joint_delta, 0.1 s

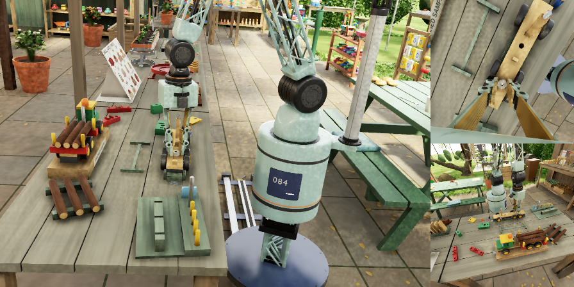R joints 52 24 140 0 17 87, 321 -378 82, 0 0 -100, -65 76 0, 26. Torso joints 34. Base. Camera 1509 122 667, -88 -26 -40, -32 95 7

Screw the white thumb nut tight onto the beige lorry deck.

R500500500501500499515 B500500500
